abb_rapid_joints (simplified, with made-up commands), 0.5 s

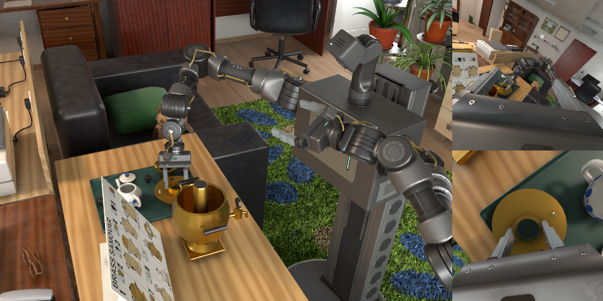R joints 109 60 -123 112 -55 6 -99, 490 -366 57, 14 25 -96, 87 -50 -1, 56. L joints 98 51 -45 142 -39 -1 -32, 363 59 503, 25 -97 -7, -93 -26 28, 110. Torso joints 641. Base. Camera 1052 829 1094, -45 -70 -56, -84 54 1
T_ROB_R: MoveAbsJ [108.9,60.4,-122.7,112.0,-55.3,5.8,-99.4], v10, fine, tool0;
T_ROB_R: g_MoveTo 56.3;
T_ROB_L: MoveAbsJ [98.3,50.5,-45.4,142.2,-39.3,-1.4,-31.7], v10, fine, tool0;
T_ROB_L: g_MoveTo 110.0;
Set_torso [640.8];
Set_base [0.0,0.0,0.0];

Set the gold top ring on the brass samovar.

T_ROB_R: MoveAbsJ [122.6,59.9,-116.7,118.3,-68.0,10.1,-71.3], v300, fine, tool0;
T_ROB_R: g_MoveTo 40.5;
T_ROB_L: MoveAbsJ [98.4,50.7,-45.3,142.2,-39.3,-1.3,-31.6], v10, fine, tool0;
